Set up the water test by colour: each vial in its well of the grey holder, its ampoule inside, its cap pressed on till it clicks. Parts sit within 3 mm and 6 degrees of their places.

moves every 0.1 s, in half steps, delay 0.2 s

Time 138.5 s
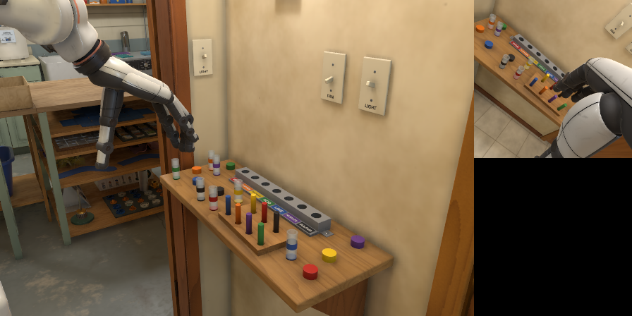C521 R454566431501600500578500563136t521485675i530648677m506649678r482650673l460647646e332489379

hold
Ri499500500m500498500
Ri497500500m500473498r500485502l500497502
Ri494500500m501437479r501441491l502469509
Ri493500499m502423446r502416458l509424494
Rm503444439r503429424l511414454
Rm502477456r501468434l507445436
Rm501495483r501494465l501486451
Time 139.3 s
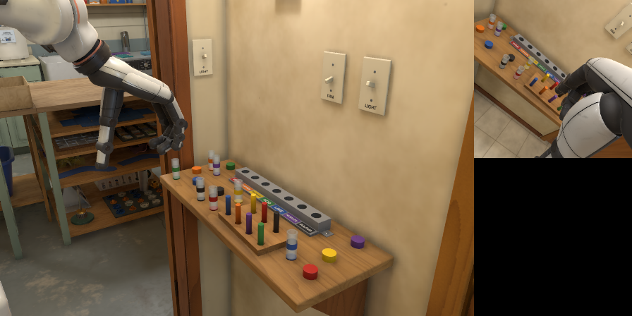C521 R454566431500600500578500563104t521484675i523646677m507573640r484573647l466588650e332489379

Rm500499491l500502478
Ri499501500m500500494r501500497l501501492
R501502507t500506501i499496500l501500495
R505504518500502500500t500511501i500490500
R510510537500506500500t500513501i500488500
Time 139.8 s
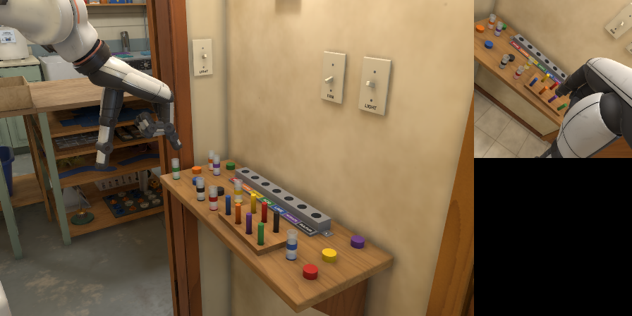C521 R454566431501600500578500563097t521484675i522643678m508562607r485556595l469555587e332489379

R516516559500510500500t500513500i500489500
R521522577500514500500t500512500i500488500
R524526586501516498500t500513500i500488500
R524526591501518498500t500513500i500489500
R523526593501520498500t500512500i500488500
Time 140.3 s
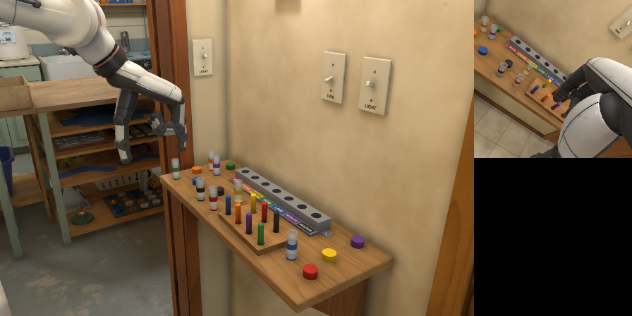C521 R458570445500600499583501556067t522505676i521624678m509562606r486557594l470555585e341486378

R524524591503520499500t500511500i500488500
R523526593503520497500t500510500i500488500
R525526594502522496500t500510500i500488500
R525526594501520498500t500509500i500494500
R524524591503520499500t500510500i500494500
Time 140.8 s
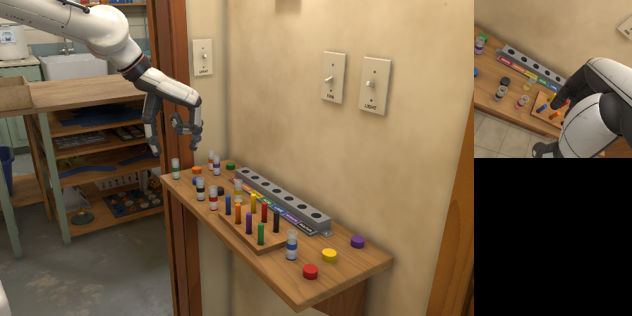C521 R465577471499600499592501539040t522522677i521606678m509562606r486557594l470555585e360484387

R523524588503518499500t500501500i500495499
R521522577501514498500t500511498i501484497m500500497r500501497l501501497
R519520567501512498500t500503500i500499500m501500500r500501500l501500500
R513512547t500508499i500495499m500500499r500500499l501500500
R508506527503504497500t501515497i501489497m500500496r500501497l500500497
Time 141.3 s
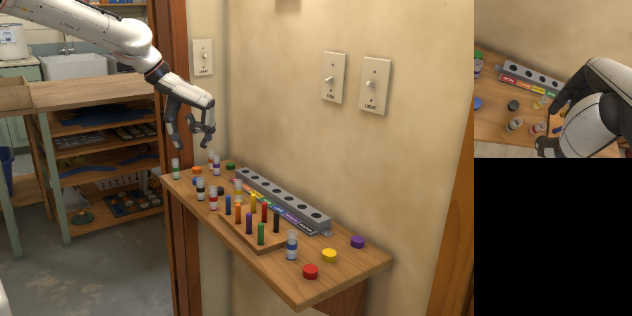C521 R472584494499600499597501523021t522535676i522592677m509562604r486557592l470556583e376488406

R504502511t500499501i499504501m499500501r500500501l500500501
hold
R498498499500500500500t499490502m500500503l500500502
R499498497m500500501l500500501
hold
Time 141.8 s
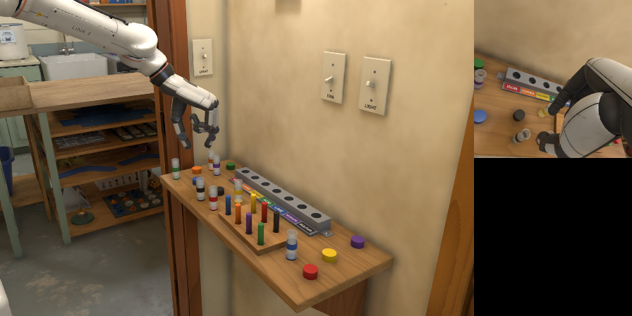C521 R473586500500600500598500520020t522537677i522596678m509562605r486557593l470556585e380491412

R499504497500502500500
R499510497500506500500
R499520497500514500500
R499530497501522498500
R501536498501530498500
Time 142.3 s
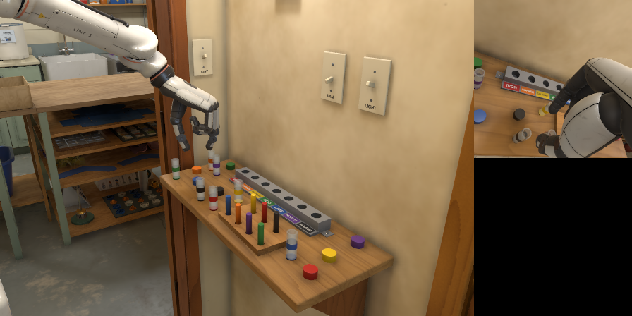C521 R473587500500600500598500518023t521535676i521597678m509562606r486557594l469556585e380491413

R501536498500532500500
R498536499500534500500
R498536499500534500500
R499534497500528500500
R499532497498524499500
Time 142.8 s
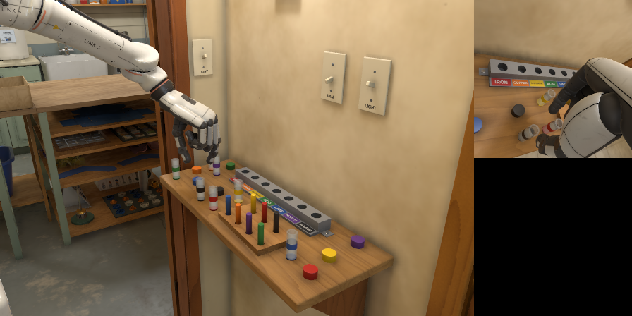C521 R473598501500600501599500488023t521535676i521598678m509562606r486557594l469556585e383495420

R499526497498518499500
R500518500500512500500
R501508498500506500500
hold
R499500497
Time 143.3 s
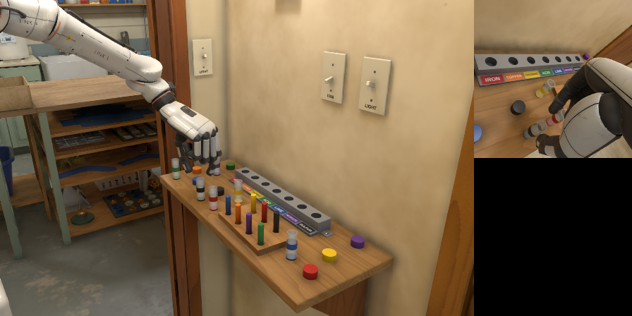C521 R473605501500600500595500470023t521535676i521598678m509562606r486557594l469556585e387499427

hold
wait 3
R500496496
hold
R500496496
hold
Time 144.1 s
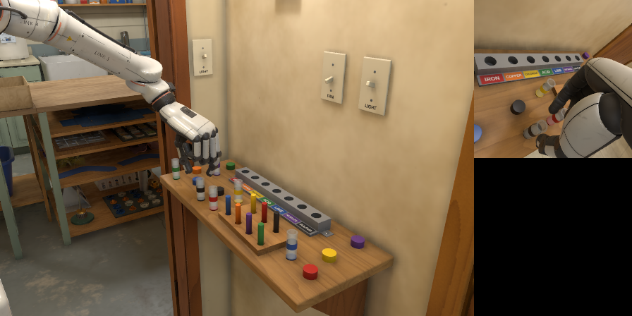C521 R473606501500600500595500470023t521535676i521598678m509562606r486557594l469556585e387500427

hold
R501512498
R501526498
R502538496
R500538496
R499528497
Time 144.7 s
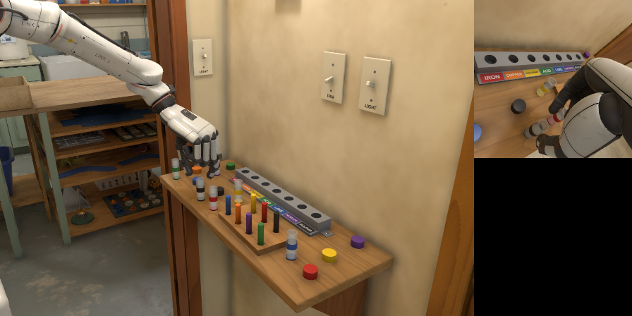C521 R474608500500600500595500470023t521535676i521598678m509562606r486557594l469556585e387500428

R498518499
hold
R499500497
hold
hold
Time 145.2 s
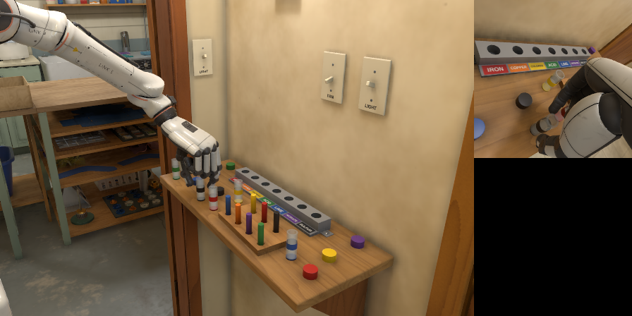C521 R474616500500600500595500470023t521535676i521598678m509562606r486557594l469556585e389502430

Rt500506500i500494500
hold
Ri500493500
Rt500504500i500493500
Rt500504500i500493500
Ri501493499
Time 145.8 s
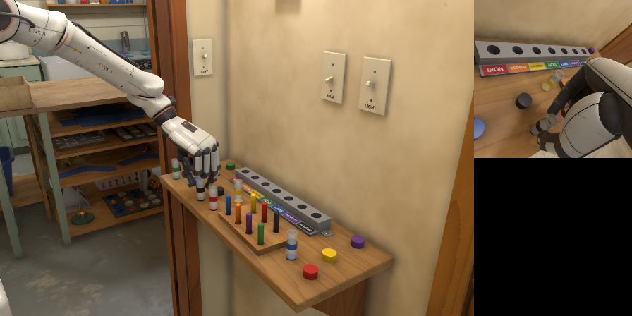C521 R474615500500600500595500470014t521541676i522591679m509562605r486557594l469556585e389502430

Rt500504500i501493499
Rt500501499i500497499
Rt500506498i500494498m500500498r500500498l501500498
Rt501510497i501490497m500499495r500500496l501501496
Rt501512497i502489497r500500496
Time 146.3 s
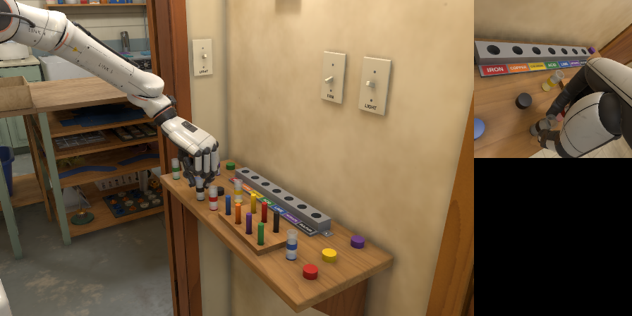C521 R474615500500600500595500470009t521543677i522585678m509562605r486557594l469556585e389502430

Rm500500495r500500496l501501496
Rm500500495r500500496l501501496
Rr500500496
Rm500500496r500501496l500501497
R501492498m500500496r500501496l500501497
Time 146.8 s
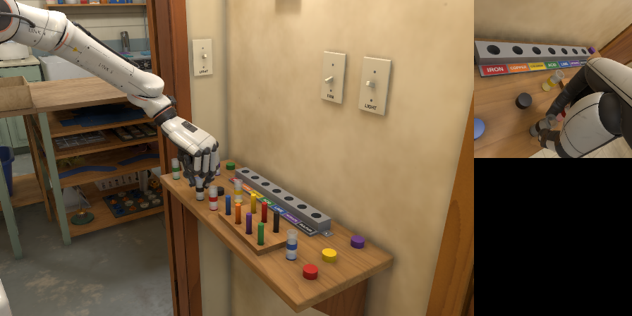C521 R474615500500600500595500470007t522544676i523583678m509562598r486557587l470557579e389502430

R501478498
R507458494m500500496r499501496l500501497
R518438488
R537430479m500501497r499502498l500501498
R559434469
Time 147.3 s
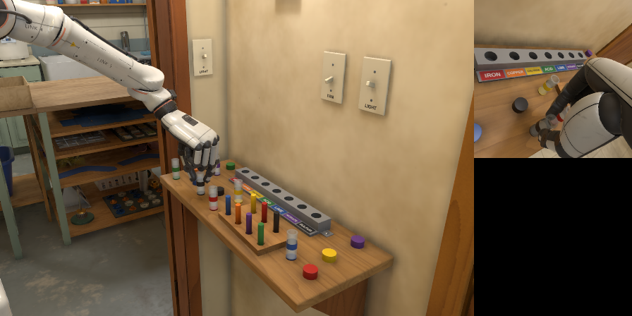C521 R475609500501600500595499470007t522544676i523583678m509562592r486558581l469559574e388501429

R576448461m500502498r500502499l500500499
R582462457502500501500
R584476456
R587486455
R590492454
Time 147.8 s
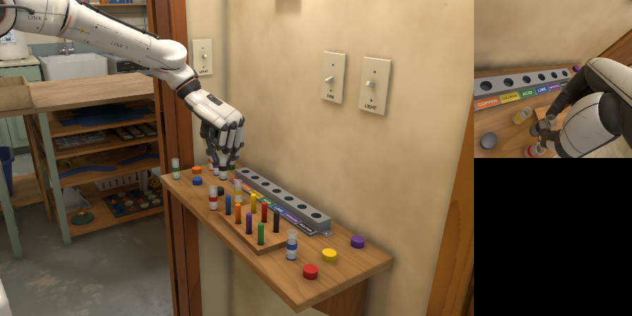C521 R493595491500600501595501470008t522544676i523583678m509564590r486561580l469559572e392500423

R592498453
R590502454
R590506454
R589506455
R590506454
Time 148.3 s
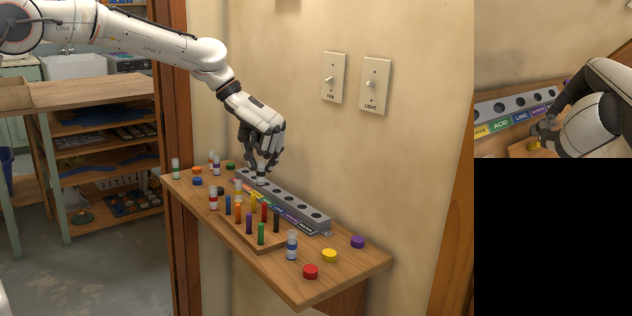C521 R518594478499600500595501470008t522544676i523583678m509564589r486561580l469559572e404505422

R590510454
R586514457
R575522463
R558530471
R539532480
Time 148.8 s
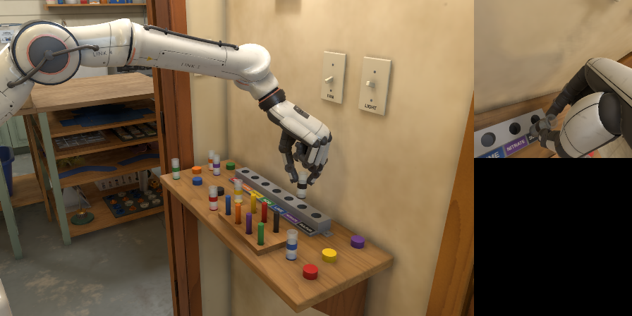C521 R543598466499600500595501470008t522544676i523583678m509564589r486561580l469559572e419518421

R519526491
R503514499
R498506499t502511497i501490497
hold
hold
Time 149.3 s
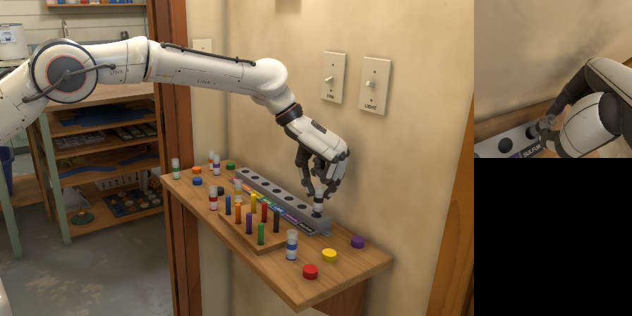C521 R550604462500600501595500470008t522544676i523583678m509564589r486561580l469559572e426525420

hold
R497496501
R497498501
R496502500
R496506498501502498500
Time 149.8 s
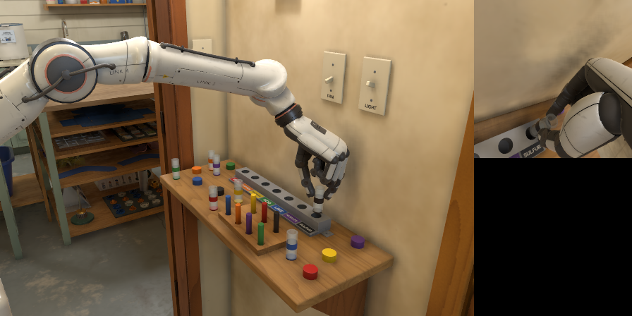C521 R550605462500600501595500470008t523544676i522584678m509564589r486561580l469559572e425525420

R496508498
R496508500499500497500
R496508500
R498508499
R499508497
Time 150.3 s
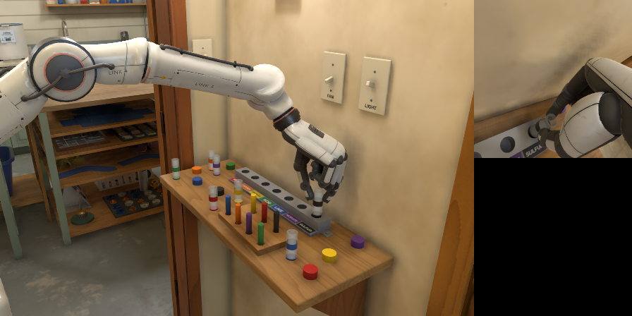C521 R550607463502600500595499469008t523544676i522584678m509564589r486561580l469559572e425525420

R498508499
R498508499
R496510498
R496510498
R498508499
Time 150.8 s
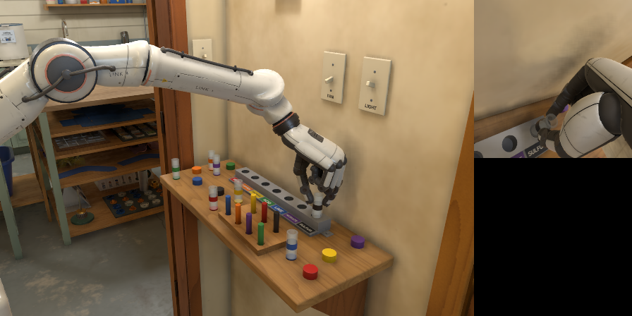C521 R550609463502600500595498469008t523544676i522584678m509564589r486561580l469559572e425525421

R498508499
R498508499
R498508499
R498506499
R498504499
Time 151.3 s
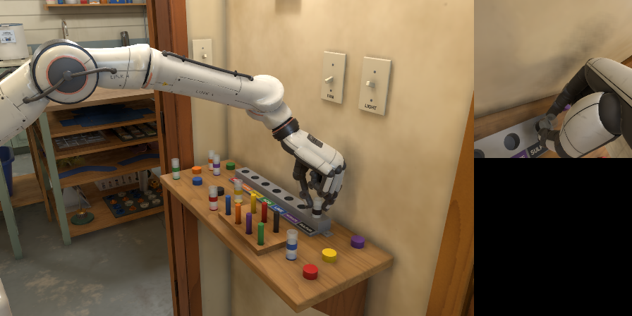C521 R549613462502600500595498469008t523544676i522584678m509564589r486561580l469559572e426526421

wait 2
Rt500505499i501495499
R499502497t501500500i500499500
Rt500499500i500501500
Rt500498500i500502500
R498498499t500498500i500502500
R498492499t500498500i499503500
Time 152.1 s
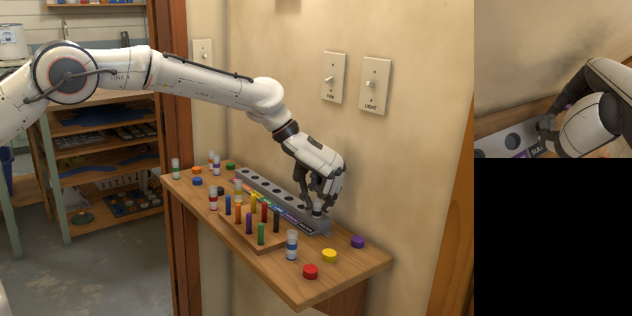C521 R550614462502600500595498469010t523543676i522585679m509564589r486561580l469559572e426526421

R498480499t500492500i499511500m500498504r500499502l501498504
R498470499t499492500i499512499m500499505r500497509
R498454499t499495500m500498511r500499507l501497508
R496442494t499500500i500503500r500499504
R483440473m500501506r500500503l500500504
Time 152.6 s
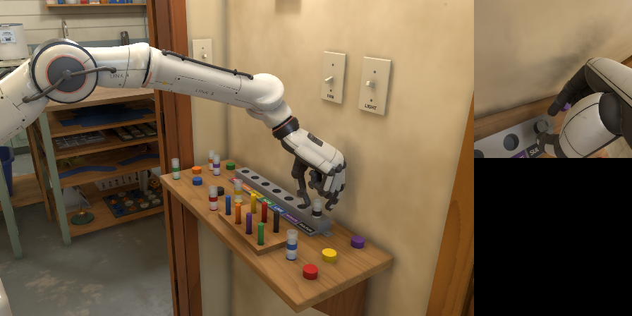C521 R550611462502600500595498469022t522535676i522595678m509563593r486559583l469557575e425525421

R468450449t500501500m500500503l501500502
R455466426m499500503r500500503l501500503
R449482417501500503500m499500503r500500503
R446502414m500500503r500500503l500500502
R448514414498500504500
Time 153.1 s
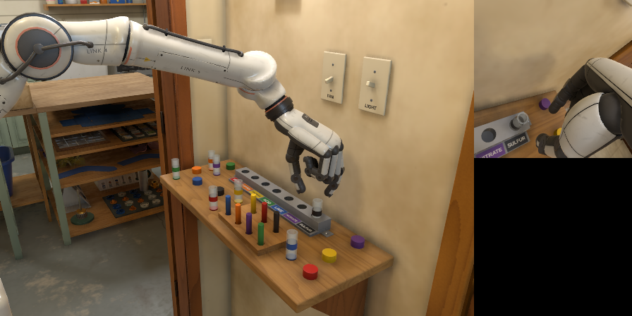C521 R544598453502600500595498469023t522535676i522598678m509562602r486558590l470556582e417512414

R455524428r500499502
R466530448l501500501
R479530467
R491522485
hold
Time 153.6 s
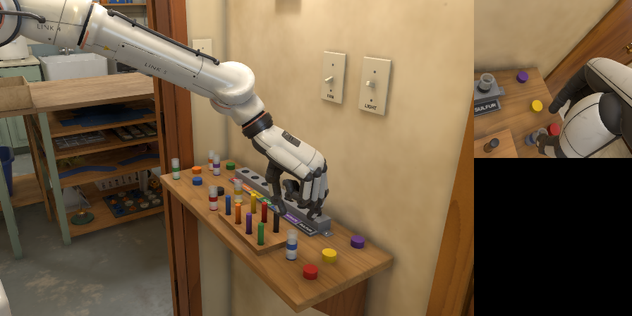C521 R532601434501600501595499470023t522535676i522598678m509561605r486557593l469556584e407501404

R496502498
hold
hold
hold
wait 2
R497498501
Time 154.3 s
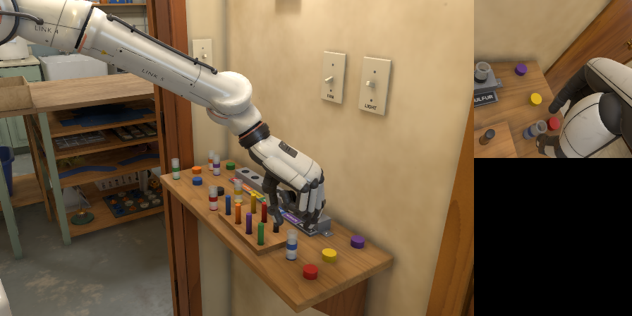C521 R530606431500600500595500469023t522535676i522598678m509561605r486557594l470556585e407501404

hold
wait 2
R498510499
R498522499
R498534499
R498536499
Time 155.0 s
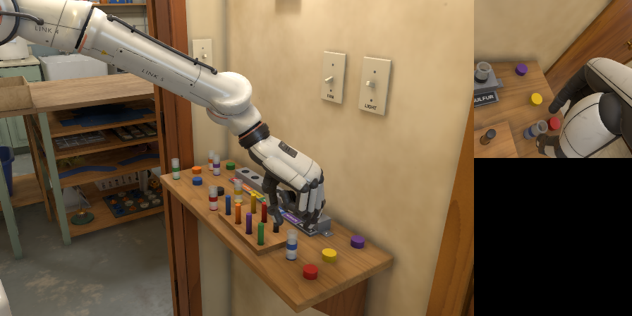C521 R530607431500600500595500469023t522535676i522598678m509561605r486557594l470556585e407501404

R498528499
R498514499
R498504499
hold
hold
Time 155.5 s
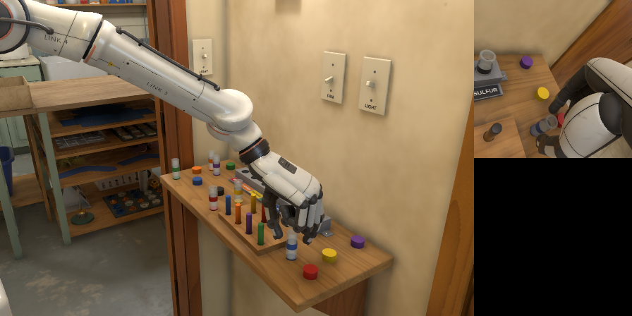C521 R530614431500600500595500469023t522535676i522598678m509561605r486557594l470556585e410503405

hold
Rt500504501i500494500
hold
Rt500504500i500494500
Rt500506500i500494500
Rt500506500i500494500
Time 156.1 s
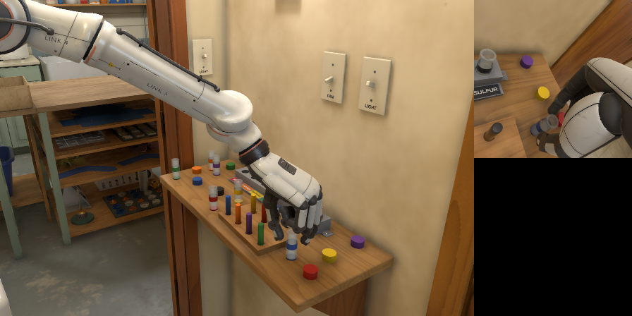C521 R530615431500600500595500469017t522538677i522593678m509561605r486557594l470556585e410503405

Ri500494500
Rt499505500i500494500
Rt499506500i500493500
Rt500505498i501495498l500500499
Rt501509497i501492497m500500496r500501496l500500497
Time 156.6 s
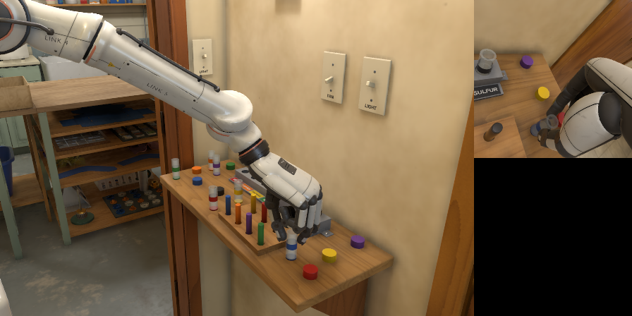C521 R530615431500600500595500469008t521545677i522586679m509561605r486557594l470556585e410503405

Rt502512496i502488496m500499495r500500496l501500496
Ri502489496m500500495r500500496l501501496
Rt501512497i502488496m500500495r500500496l501501496
Rm500500495r500500496l501501496
Rm500500496r500501496
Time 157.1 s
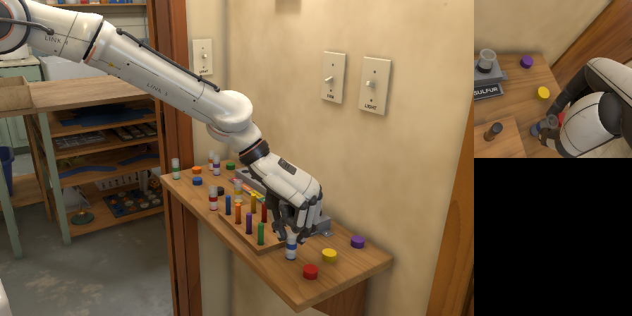C521 R530615431500600500595500469006t522546677i522585678m509562600r486557589l470556580e410503405

Rm500500496r500501496l500501497
Rm500500496r499501496l500501497
R498492499
R498480499m500501496r499501497l500501497
R499464513
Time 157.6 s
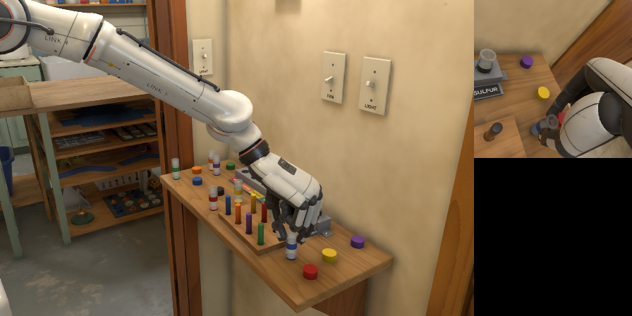C521 R530615431500600500595500469006t522545677i522585678m510562594r486558584l470558576e410503405

R500452535
R504448561m500501498r500502498l500501499
R506456583
R506468592
R506478596
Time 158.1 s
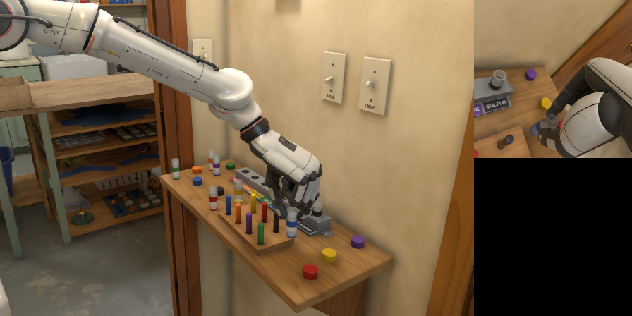C521 R531605438501600500595500469007t522546677i522585678m510563590r486559580l469559573e408502407

R506482596
R506484596
R509488595
R507494595
R506506583
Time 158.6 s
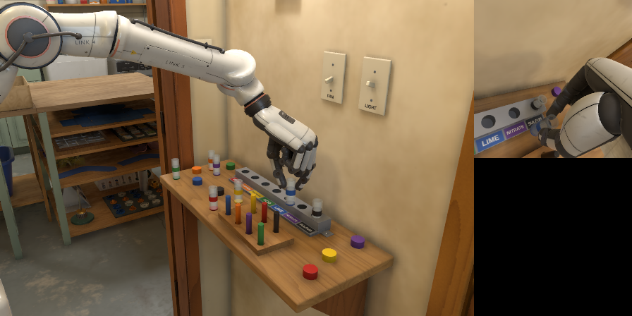C521 R533599467500600500595500469007t522546677i522585678m510564589r486560579l469560572e413511418

R504514567
R503522545
R501520522
R502512505
R500504500
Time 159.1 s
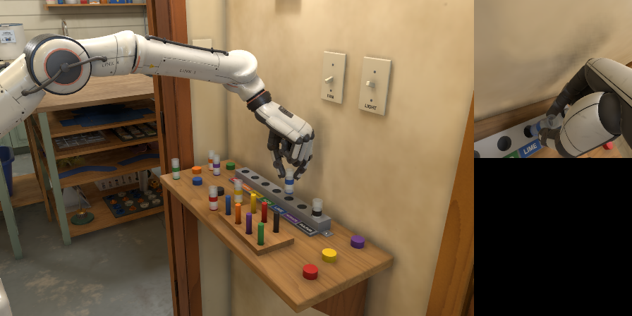C521 R535603486500600499595500469007t522546677i522585678m510564589r486560579l469560572e419524430

Rt502513497r500501500
hold
R499496497
hold
hold
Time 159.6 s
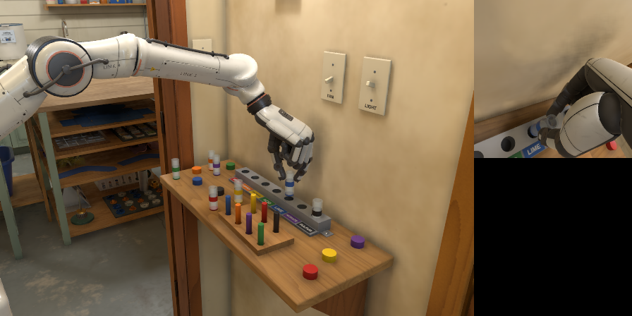C521 R535604486500600500595500469007t522546677i522585678m510564589r486561579l469560572e419525430

R499498497
hold
R499496497
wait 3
R499502497
R499508497
R499510497
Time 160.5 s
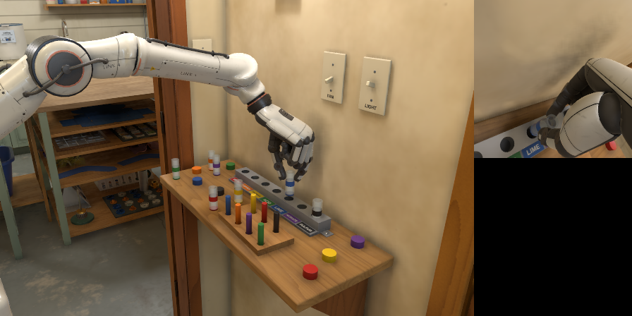C521 R535604486500600500595500469007t522546677i522585678m510564589r486561579l469560572e419525430

R498508499
R498508499
R496510498
R497510497
R499508497
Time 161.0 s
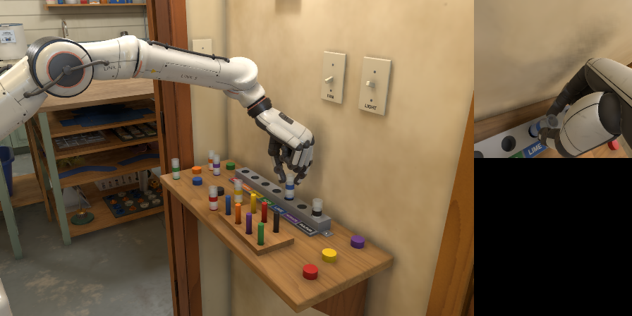C521 R535606486500600500595500469007t522546677i522585678m510564589r486561579l469560572e419525430

R499508497
R498510499
R499498497
hold
hold
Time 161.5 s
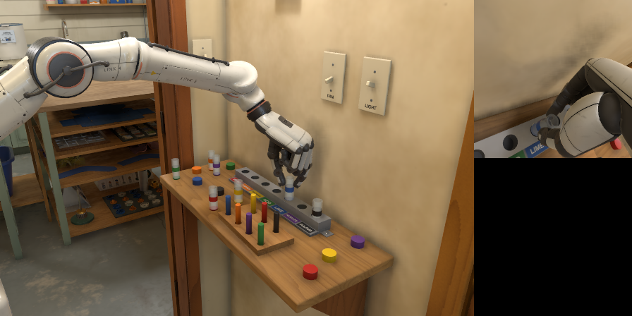C521 R535608486500600500595500469007t522546677i522585678m510564589r486561579l469560572e419525431

hold
hold
R498498499
hold
R498500499
R499504497
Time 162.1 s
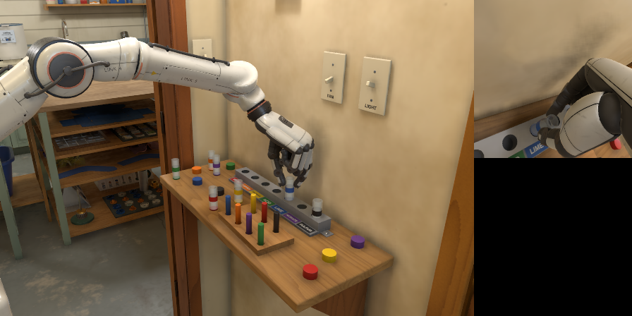C521 R535608486500600500595500469007t522546677i522585678m510564589r486561579l469560572e419525430

R499508497
R499508497
R498506499
R498506499
R498506499
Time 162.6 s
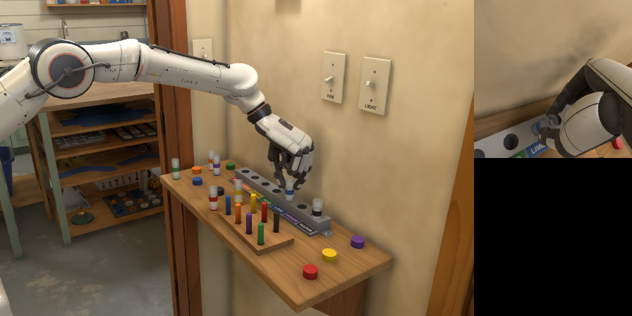C521 R535610486500600500595500469007t522546677i522585678m510564589r486561579l469560572e420526431

R499506497
R499506497
R499508497
hold
R498500499
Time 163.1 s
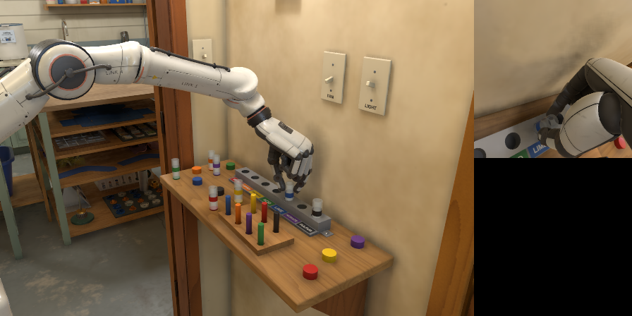C521 R535612486500600500595500469007t522546677i522585678m510564589r486561579l469560572e420526431

hold
hold
Rt501512496i502490497
R499500497t500506499i500495499
R499502497t500499500i499500500
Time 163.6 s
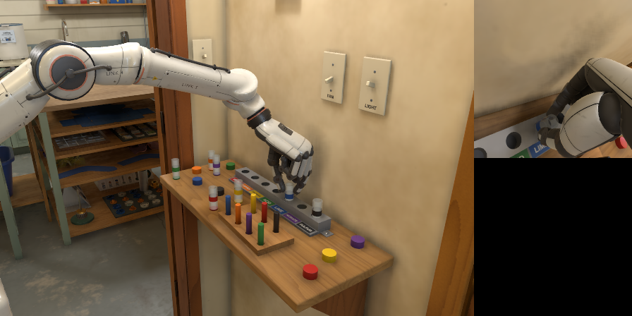C521 R535613486500600500595500469007t522546677i522585678m510564589r486561579l469560572e420527431

Ri500501500
Rt500498500i500501500
R498498499t500498500i500502500
R498492499t500497500i499503500
R498482499t500492500i499509500m500500503r500500504l500500503
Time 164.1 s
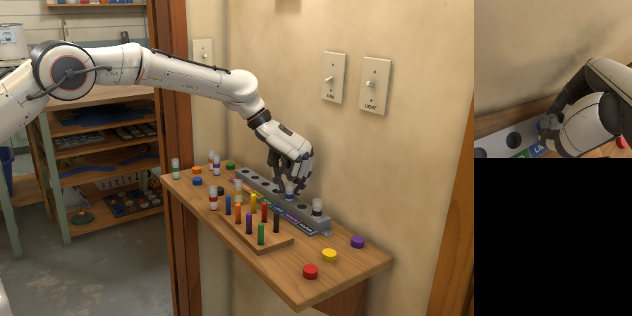C521 R535614486500600500595500469011t522543677i522587678m510564589r486561579l469560572e420527431

R499470497t500492500i500510500m499498510r500499506l501497507
R498454499i500507500m499499507r500495507l502495506
R494444499m500496507r500497508l501497506
R471442507t499500500m500498506r499501505l500501504
R445450516r499501505l500501504
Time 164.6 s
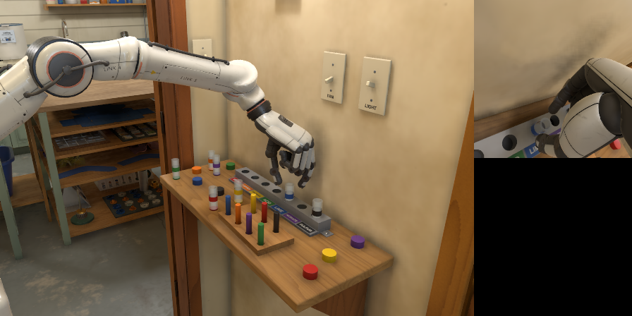C521 R535606486500600500595500469024t522535677i522598678m509562597r486558587l470556579e419525430

R421468522r500500503
R406486525m500501502
R404502526m500501502r500499502l501499501
R408514526m500501502
R423528521m500501502
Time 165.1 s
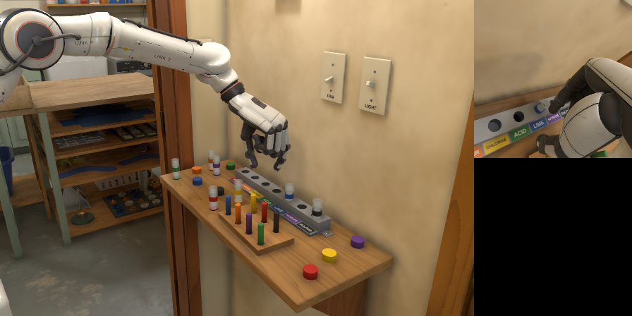C521 R516597492501600501595499469023t521535677i522598678m509560603r486558593l469556583e408513429

R442534514l500500501
R469530506
R486520503
R496510498
hold
